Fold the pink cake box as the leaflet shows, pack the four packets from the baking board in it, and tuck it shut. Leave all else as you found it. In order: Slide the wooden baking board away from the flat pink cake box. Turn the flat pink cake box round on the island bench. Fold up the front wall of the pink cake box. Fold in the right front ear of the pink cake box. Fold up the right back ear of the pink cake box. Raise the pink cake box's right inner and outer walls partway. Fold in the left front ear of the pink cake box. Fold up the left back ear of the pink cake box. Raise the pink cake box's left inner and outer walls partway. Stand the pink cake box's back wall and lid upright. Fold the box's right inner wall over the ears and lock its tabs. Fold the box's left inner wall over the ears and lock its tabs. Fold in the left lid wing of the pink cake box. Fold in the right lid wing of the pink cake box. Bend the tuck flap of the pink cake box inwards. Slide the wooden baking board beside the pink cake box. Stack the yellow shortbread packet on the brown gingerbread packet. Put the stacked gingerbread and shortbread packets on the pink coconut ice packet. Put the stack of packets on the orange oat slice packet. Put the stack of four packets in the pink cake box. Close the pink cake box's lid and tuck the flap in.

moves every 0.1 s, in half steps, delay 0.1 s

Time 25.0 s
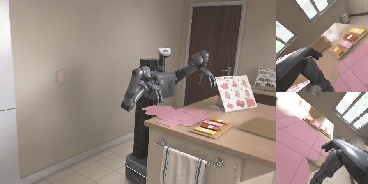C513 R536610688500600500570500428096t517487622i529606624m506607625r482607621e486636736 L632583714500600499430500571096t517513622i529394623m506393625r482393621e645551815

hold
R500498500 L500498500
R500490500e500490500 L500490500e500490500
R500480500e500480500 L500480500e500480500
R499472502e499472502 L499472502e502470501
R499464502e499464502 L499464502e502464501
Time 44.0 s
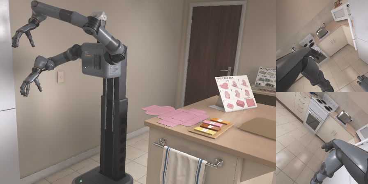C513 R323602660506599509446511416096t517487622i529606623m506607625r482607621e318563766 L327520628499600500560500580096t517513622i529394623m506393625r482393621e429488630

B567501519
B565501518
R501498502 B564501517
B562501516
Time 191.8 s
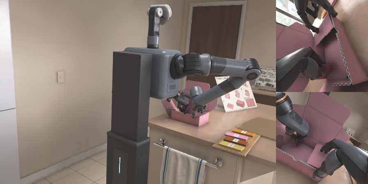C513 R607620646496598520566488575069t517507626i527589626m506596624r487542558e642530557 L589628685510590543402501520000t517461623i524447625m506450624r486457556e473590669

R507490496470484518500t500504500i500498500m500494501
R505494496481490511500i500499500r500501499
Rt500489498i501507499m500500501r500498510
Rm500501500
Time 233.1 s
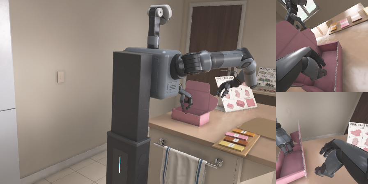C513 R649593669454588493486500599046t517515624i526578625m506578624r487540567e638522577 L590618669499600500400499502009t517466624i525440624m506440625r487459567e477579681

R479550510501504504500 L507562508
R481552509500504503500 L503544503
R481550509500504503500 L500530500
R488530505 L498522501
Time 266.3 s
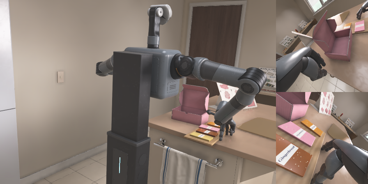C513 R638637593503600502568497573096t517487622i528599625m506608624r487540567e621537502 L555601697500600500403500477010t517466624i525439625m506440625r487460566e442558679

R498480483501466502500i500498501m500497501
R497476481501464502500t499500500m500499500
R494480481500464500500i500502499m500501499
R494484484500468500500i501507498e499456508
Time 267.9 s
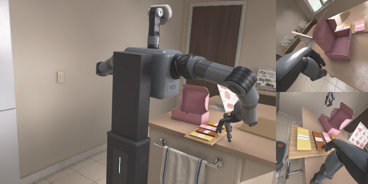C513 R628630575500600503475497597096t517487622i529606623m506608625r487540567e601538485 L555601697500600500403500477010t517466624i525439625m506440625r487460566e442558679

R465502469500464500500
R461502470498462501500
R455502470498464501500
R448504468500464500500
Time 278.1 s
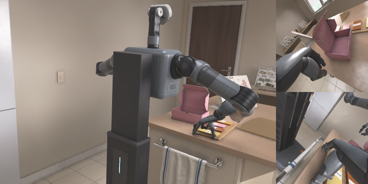C513 R606637592498600502416498554096t517488622i529606623m506607625r487540567e615559502 L555601697500600500403500477010t517466624i525439625m506440625r487460566e442558679

Rm500499499
hold
hold
hold
hold
hold
hold
Rm500501500
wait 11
Rm500500501
hold
hold
hold
hold
Rm500500499
hold
R500486497
R502466493
R508454485
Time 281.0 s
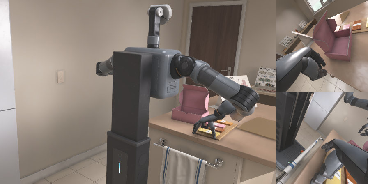C513 R606635592498600502416498554096t517488622i529606623m506607624r487540567e615559501 L555601697500600500403500477010t517466624i525439625m506440625r487460566e442558679

R514452480
R519456476e496460483
R525456473e491462481
R535456470
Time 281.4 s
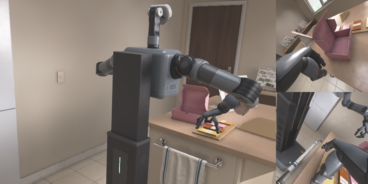C513 R609625587498600502416498554096t517488622i529606623m506607624r487540567e615549498 L555601697500600500403500477010t517466624i525439625m506440625r487460566e442558679

R538458467
R527470476
R512488490
hold
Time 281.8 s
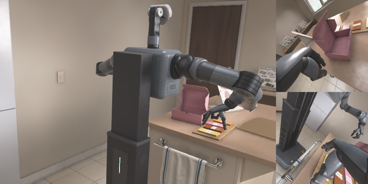C513 R616617581498600502416497554096t517487622i529606623m506607624r487540567e613542494 L555601697500600500403500477010t517466624i525439625m506440625r487460566e442558679

hold
hold
hold
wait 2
R502502499
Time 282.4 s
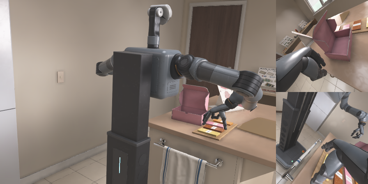C513 R616617581498600502416498554096t517487622i529606623m506607624r487540567e613541494 L555601697500600500403500477010t517466624i525439625m506440625r487460566e442558679

hold
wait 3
R498498501
R498498507503502500500
R496496520508506501500e499500498
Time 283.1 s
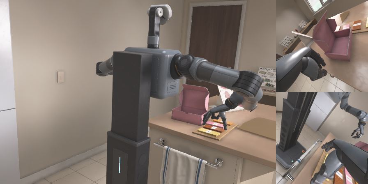C513 R616617582498600502416498555096t517487622i529606623m506607624r487540567e612542494 L555601697500600500403500477010t517466624i525439625m506440625r487460566e442558679

R493490535514510501500e501500502
R494484551520514504500e503506503
R494478566525518505500e503510503
R496472578531524505500e500516503
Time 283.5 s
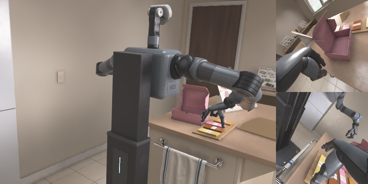C513 R615615589497599512420491560096t517487622i529606623m506607624r487540567e613542494 L555601697500600500403500477010t517466624i525439625m506440625r487460566e442558679

R500464585535530507500e498516501
R505456591536536508500e501516504
R513450592535542510500e502518506
R521448588533546511500e502518506
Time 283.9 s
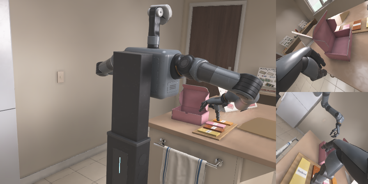C513 R616606611499592538439469573096t517487622i529606623m506607624r487540567e614546496 L555601697500600500403500477010t517466624i525439625m506440625r487460566e442558679

R531450582530552513500e501524507
R539456569526556517500e501524507
R546466556519558518500e501526507
R547482542511558519500e502528511
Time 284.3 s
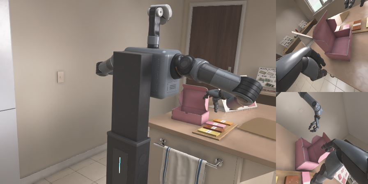C513 R622596626506584554469450581096t517487622i529606623m506607624r487540567e615548498 L555601697500600500403500477010t517466624i525439625m506440625r487460566e442558679

R545498527503558521500e502526511
R540514513494556524500e504522510
R530530498486552523500e503522513
R518540487480546523500e503522513
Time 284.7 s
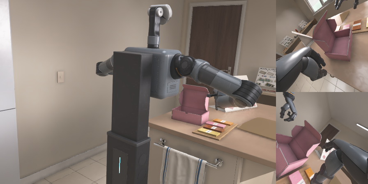C513 R632596632515585551513447584096t517487622i529606623m506607624r487540567e616553500 L555601697500600500403500477010t517466624i525439625m506440625r487460566e442558679

R507548478474540522500e506516513
R495552470470536521500e507514515
R485550468469530519500e506514513
R478546466469522519500e506512513
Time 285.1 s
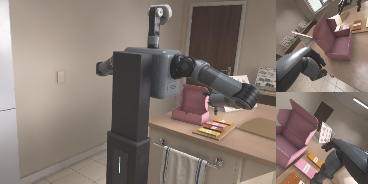C513 R633608626512595527550471581096t517487622i529606623m506607624r487540567e618558504 L555601697500600500403500477010t517466624i525439625m506440625r487460566e442558679

R475540466471516515500e506510510
R477532467474512512500e505508512
R479524473479510510500
R483516480484506506500
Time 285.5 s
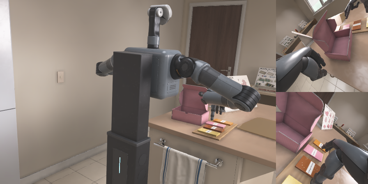C513 R628616618503600507562493578096t517487622i529606623m506607624r487540567e618559506 L555601697500600500403500477010t517466624i525439625m506440625r487460566e442558679

R490512488488504505500
R498504494
hold
hold
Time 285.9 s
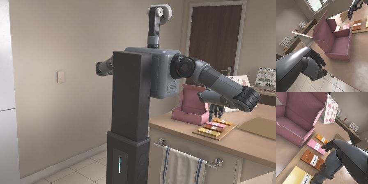C513 R626618616500600500564500577096t517487622i529606623m506607624r487540567e619560507 L555601697500600500403500477010t517466624i525439625m506440625r487460566e442558679

R500500500
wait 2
Rr500500501
Rr500499513
Rr500508537
Rr497544552
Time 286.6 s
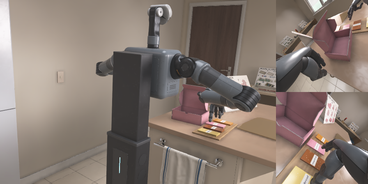C513 R626618616500600500564500577096t517487622i529606623m506607624r487539583e619560507 L555601697500600500403500477010t517466624i525439625m506440625r487460566e442558679

Rr495561540
Rr496551516
Rr497529500
Rr499513498
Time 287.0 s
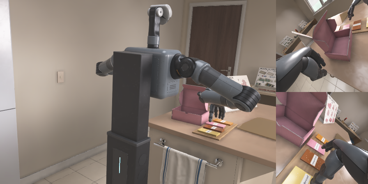C513 R626618616500600500564500577096t517487622i529606623m506607624r483600622e619560507 L555601697500600500403500477010t517466624i525439625m506440625r487460566e442558679

hold
hold
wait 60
R497502497t500502501m500499500
R490510488t500513502i499494501m500493500r501494500
